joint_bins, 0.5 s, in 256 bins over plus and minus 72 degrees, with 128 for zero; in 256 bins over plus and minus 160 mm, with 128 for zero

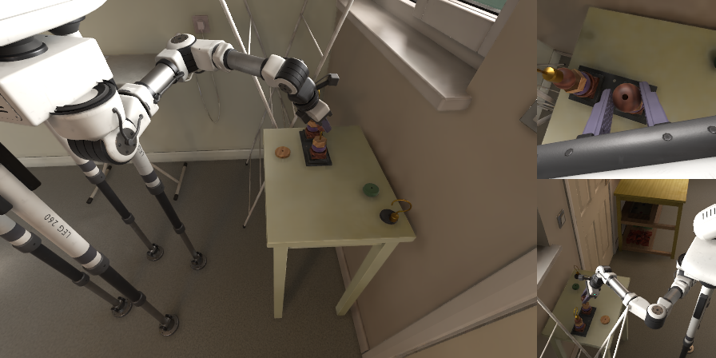R joints -91 99 85 114 113 78 -71, 705 337 140, 41 40 -82, 70 -72 0, 35. Torso joints 575. Base. Camera 707 -333 580, -18 66 -73, 97 25 -2

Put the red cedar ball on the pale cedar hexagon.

128 126 130 129 131 127 127 70 128 128 128 128
